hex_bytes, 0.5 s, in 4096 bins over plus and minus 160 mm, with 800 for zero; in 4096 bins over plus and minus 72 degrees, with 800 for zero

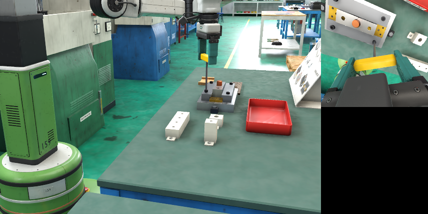R 162 219 1210, 0 100 0, 27 0 -96, 83. Base. Camera 398, 0 31 95, 100 1 0

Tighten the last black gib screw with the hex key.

8067F18037FC7F9E78394800800800
